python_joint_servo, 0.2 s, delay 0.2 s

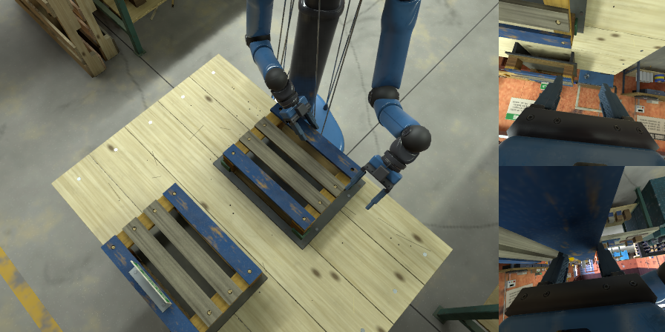R joints -19 -13 134 26 -77 -30, 418 0 136, 47 61 -64, -79 61 0, 53. L joints 6 30 103 35 -91 -32, 684 149 270, 60 -51 -62, 65 76 0, 69. Torso joints 708. Base. Camera 1076 -125 1328, -39 -5 -92, -13 99 0
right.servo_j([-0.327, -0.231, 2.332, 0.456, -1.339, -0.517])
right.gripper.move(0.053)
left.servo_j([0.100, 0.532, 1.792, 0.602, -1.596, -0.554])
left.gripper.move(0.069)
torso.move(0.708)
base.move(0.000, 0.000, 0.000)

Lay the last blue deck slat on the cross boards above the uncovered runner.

right.servo_j([-0.323, -0.244, 2.326, 0.461, -1.323, -0.529])
right.gripper.move(0.043)
left.servo_j([0.100, 0.531, 1.793, 0.602, -1.596, -0.554])
